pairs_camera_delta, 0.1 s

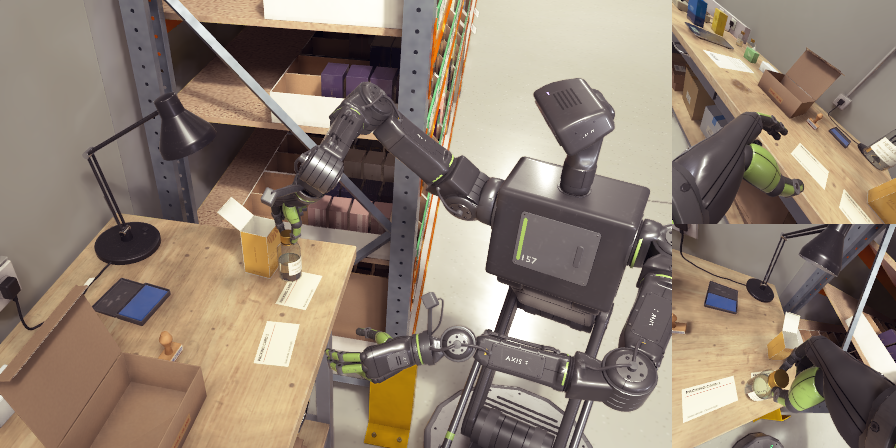R -99 20 1314, 1 81 58, -60 -46 65, 12, tips 15 27 124, 16 65 125, 6 44 63, -10 41 57, -21 40 52. L 22 240 1273, -69 -8 72, 68 -43 59, 73, tips 15 -3 125, 24 -90 126, 7 -91 125, -10 -40 66, -21 -39 59. Camera 1045, -1 -81 -59

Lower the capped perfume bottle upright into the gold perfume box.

R: position x=-18 y=-29 z=+27 rotation rx=+0.5 ry=+2.5 rz=+2.0 grip=-12 thumb thumb_x=+2 thumb_y=+19 thumb_z=-6 index index_x=+2 index_y=-18 index_z=-6 middle middle_x=+0 middle_y=+0 middle_z=+0 ring ring_x=+0 ring_y=+0 ring_z=+0 little little_x=+0 little_y=+1 little_z=-1 | L: position x=+0 y=+0 z=+0 grip=-1 thumb thumb_x=+0 thumb_y=+0 thumb_z=+0 index index_x=+0 index_y=-1 index_z=+0 middle middle_x=+0 middle_y=-1 middle_z=+0 ring ring_x=+0 ring_y=+0 ring_z=+0 little little_x=+0 little_y=+0 little_z=+0
